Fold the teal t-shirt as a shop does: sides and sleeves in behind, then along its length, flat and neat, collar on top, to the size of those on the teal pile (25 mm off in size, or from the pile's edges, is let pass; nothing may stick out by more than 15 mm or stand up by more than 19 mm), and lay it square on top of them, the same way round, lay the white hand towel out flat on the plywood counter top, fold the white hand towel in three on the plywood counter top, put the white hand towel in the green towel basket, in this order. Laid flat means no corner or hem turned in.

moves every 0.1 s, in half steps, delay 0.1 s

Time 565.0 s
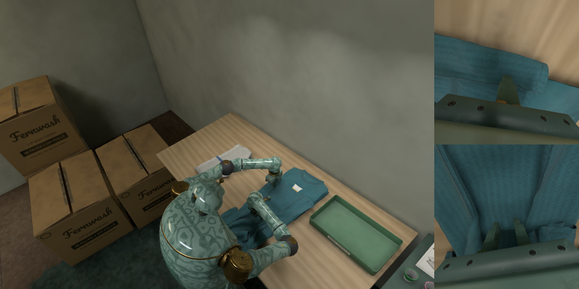C542 R513859463510599509568500426030e539812394 L543852515500600500576500565000e471788506

hold
hold
hold
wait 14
R501492497500502500497
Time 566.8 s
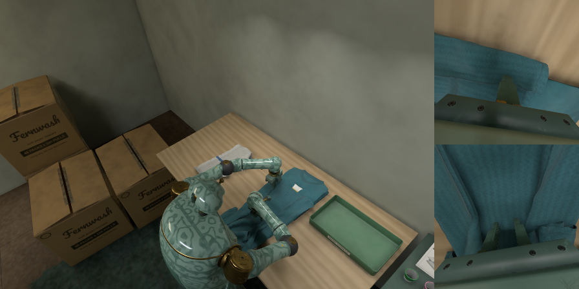C542 R513859463510599509568500426030e539812394 L543852515500600500576500565000e471788506

R503484497500504500500
R505480496500504500500
R505480494498504501500
R505480496499504503500
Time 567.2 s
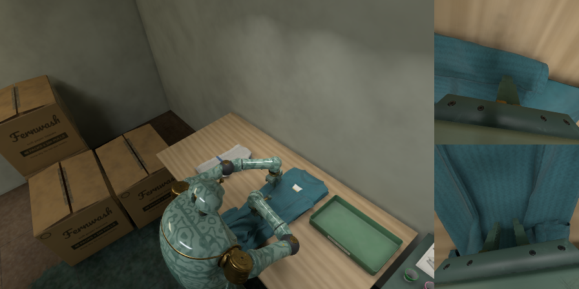C542 R514856462510599509565500424027e541809394 L543852515500600500576500565000e471788506

R507478496499506503500
R509478495498506501500
R509476495500506500500
R510478497500506500500
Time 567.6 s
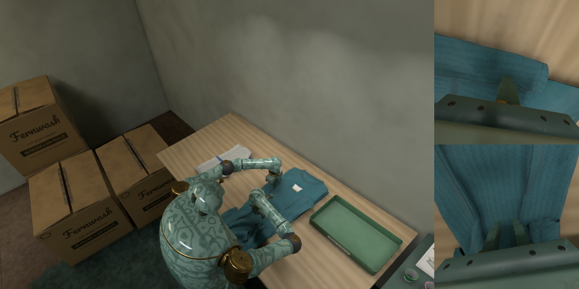C542 R516851461509599508562500421027e543805393 L543852515500600500576500565000e471788506

R511478496498506501500
R515480495498506501500
R515482493499508503500
R517484493499514503500
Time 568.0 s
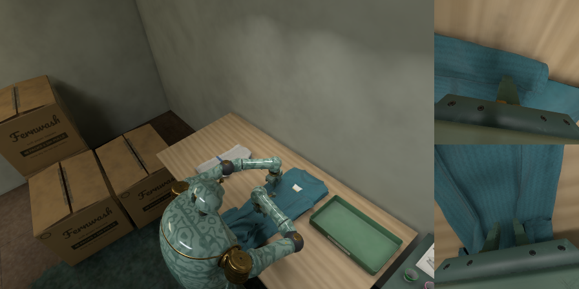C542 R519847461509599506558500418027e545801393 L543852515500600500576500565000e471788506

R519486494499522503500
R523486493499528503500
R527486492499530503500
R529486491499532504500
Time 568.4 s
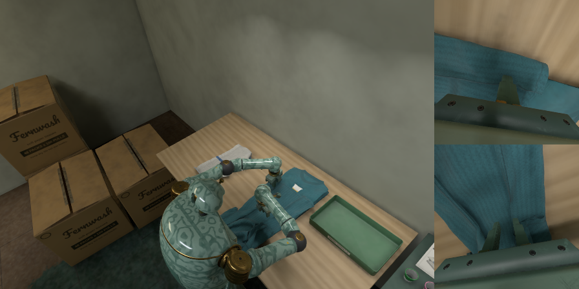C542 R524844459508600504541501409027e548797391 L543852515500600500576500565000e471788506

R532486490499534504500
R535488491499534504500e510490484
R537488493499534503500e509490487
R539488492499536503500
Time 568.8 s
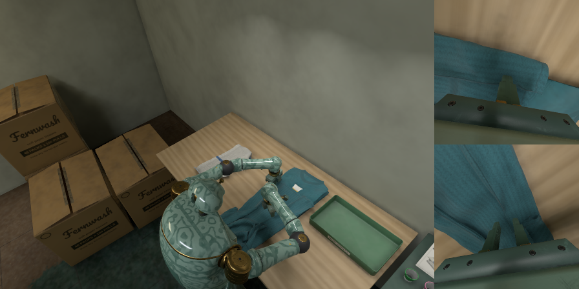C542 R532841457505600502515501401027e550794388 L543852515500600500576500565000e471788506

R540490494499536504500
R541492496499534504500
R541492498499536503500
R538492501499536503500
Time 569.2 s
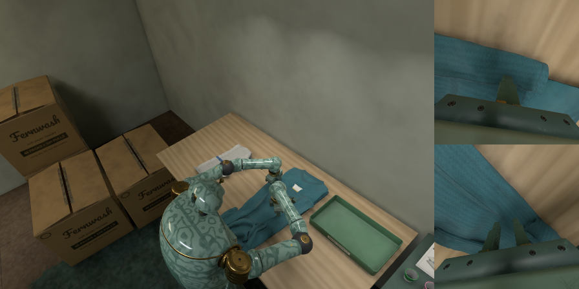C542 R541839456502600500488501401027e552791385 L543852515500600500576500565000e471788506

R535494506499536504500
R533498511501534502500
R531500513500534500500
R532500515500532500500
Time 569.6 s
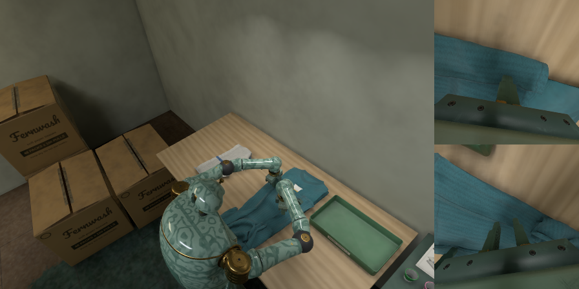C542 R549838458500600500461500408027e552789387 L543852515500600500576500565000e471788506

R533500517500530500500
R535502518500528500500
R536502520502528499500
R535504518502528499500
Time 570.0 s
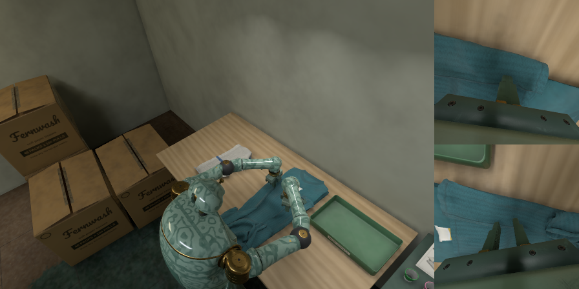C542 R557839463499600500441500419027e550788391 L543852515500600500576500565000e471788506

R533504519499528498500
R533504517499528498500
R528506516502526499500
R523506514502526499500
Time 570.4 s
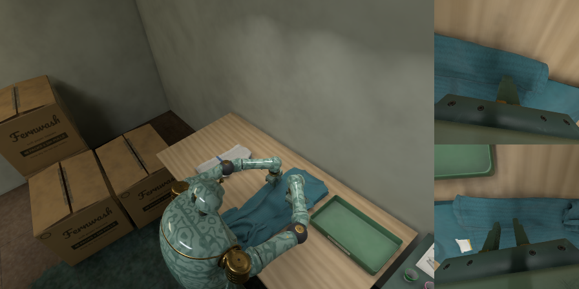C542 R564840467499600500426500433027e548787396 L543852515500600500576500565000e471788506

R519506509499524498500
R513506509499522498500
R510508505500522500500
R508508504500514500500
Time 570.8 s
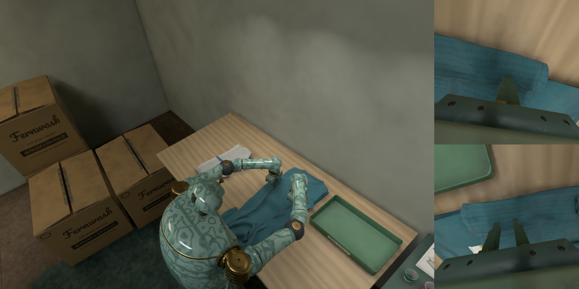C542 R568842469500600500415499448027e545787400 L543852515500600500576500565000e471788506

R505510503
R503514501
R501518502
R503518501
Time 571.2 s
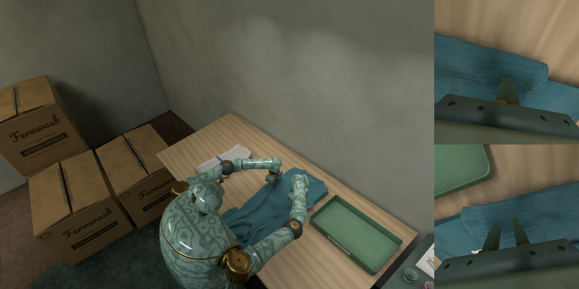C542 R569845469500600500414499449027e544788401 L543852515500600500576500565000e471788506

R502518499
R500518500
R500518500
R500516500
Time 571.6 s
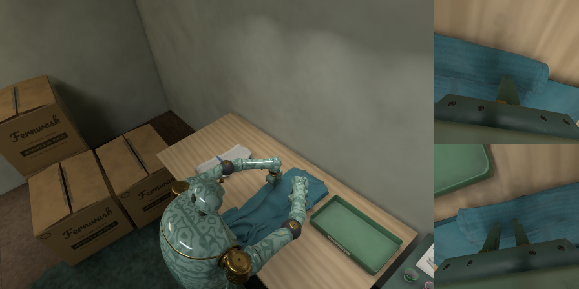C542 R569850469500600500414500449027e543790402 L543852515500600500576500565000e471788506

R500514500
hold
hold
hold
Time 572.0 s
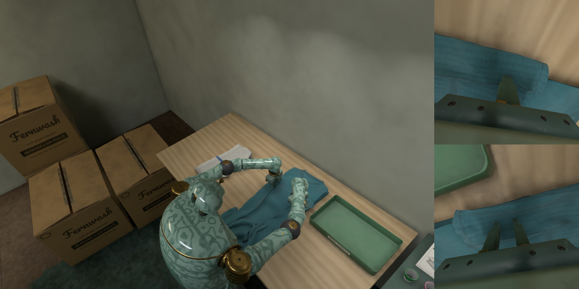C542 R569852469500600500414500449027e542791403 L543852515500600500576500565000e471788506

hold
R500502500
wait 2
R497500499
hold
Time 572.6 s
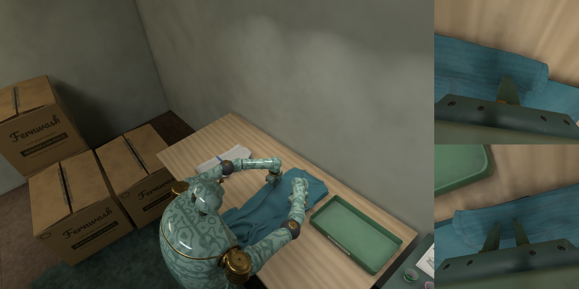C542 R569852469500600500414500449027e542791403 L543852515500600500576500565000e471788506

hold
hold
R500502500
hold
hold
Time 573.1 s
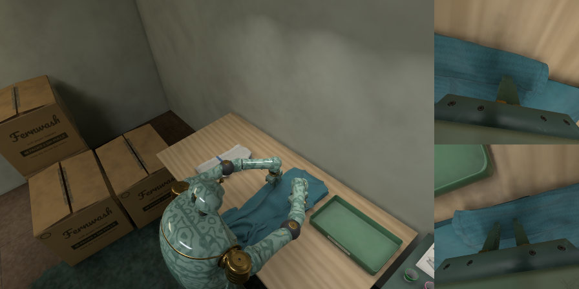C542 R569852469500600500414500449027e542791403 L543852515500600500576500565000e471788506

hold
hold
R499502498
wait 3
L500494500500500500532
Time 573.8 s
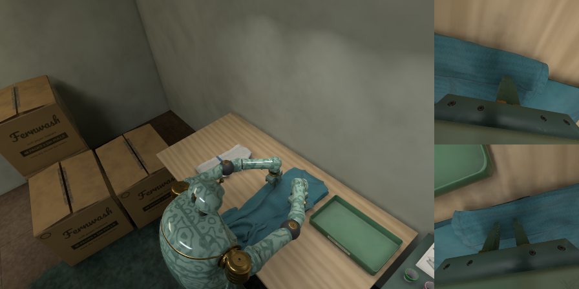C542 R569852469500600500414500449027e542792403 L543852515500600500576500565000e471788506

L500492500
hold
L497498499
hold
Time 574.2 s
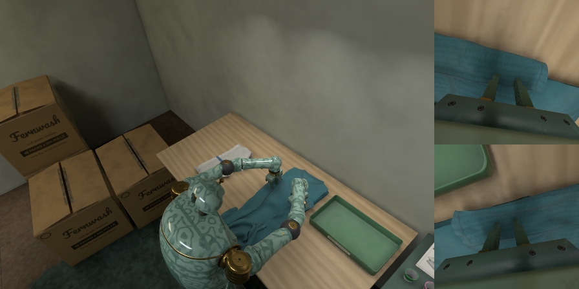C542 R569853469500600500414500449027e542792403 L543851515500600500576500565032e471788506

L500498500
hold
hold
hold
